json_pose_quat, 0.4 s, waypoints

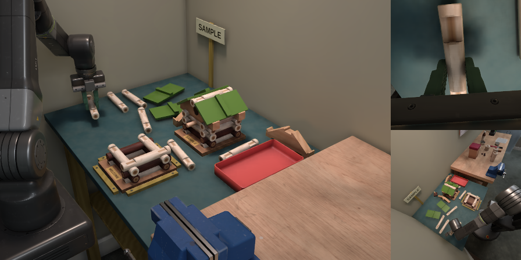R 414 370 49, 0 1 -100, 96 -29 0, 25. Base. Camera -93 -884 743, 52 67 -52, 79 -62 -1
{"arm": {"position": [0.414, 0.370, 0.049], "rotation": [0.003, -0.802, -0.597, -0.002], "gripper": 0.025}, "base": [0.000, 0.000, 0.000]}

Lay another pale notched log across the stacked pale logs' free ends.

{"arm": {"position": [0.405, 0.264, 0.073], "rotation": [0.000, -0.915, -0.403, -0.002], "gripper": 0.000}}
